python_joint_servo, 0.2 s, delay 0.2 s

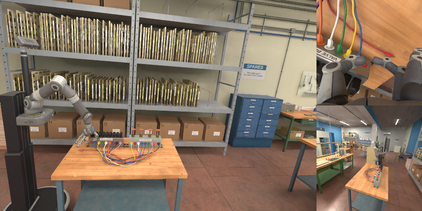R joints 38 53 39 119 122 -28 33, 531 5 99, 9 12 -99, -91 -39 -13, 16, tips 0 -21 158, 30 121 161, 0 19 160, -30 125 157. Torso joints 979. Base. Camera 862 -1674 925, 18 95 -24, 98 -17 8
arm.servo_j([0.664, 0.926, 0.680, 2.084, 2.135, -0.496, 0.573])
arm.gripper.move(0.016)
arm.move_thumb(0.000, -0.021, 0.158)
arm.move_index(0.030, 0.121, 0.161)
arm.move_middle(0.000, 0.019, 0.160)
arm.move_ring(-0.030, 0.125, 0.157)
torso.move(0.979)
base.move(0.000, 0.000, 0.000)

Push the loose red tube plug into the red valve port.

arm.servo_j([0.740, 0.977, 0.777, 2.080, 2.182, -0.652, 0.299])
arm.move_index(0.030, 0.126, 0.156)
arm.move_ring(-0.030, 0.124, 0.157)
